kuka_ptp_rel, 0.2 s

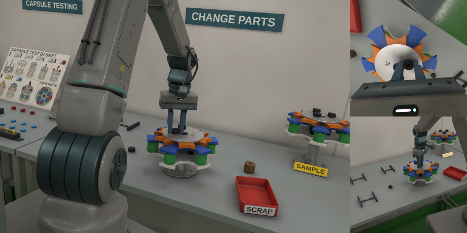R joints -20 25 -10 107 6 48 146, 531 105 152, 1 1 -100, -66 75 0, 25. Torso joints 550. Base. Camera -243 -330 476, 83 47 -30, 52 -85 8

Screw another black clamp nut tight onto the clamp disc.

PTP_REL {A1 -0.40, A2 -0.02, A3 -0.27, A4 0.06, A5 0.08, A6 -0.02, A7 1.63}
GRIP(36.2)
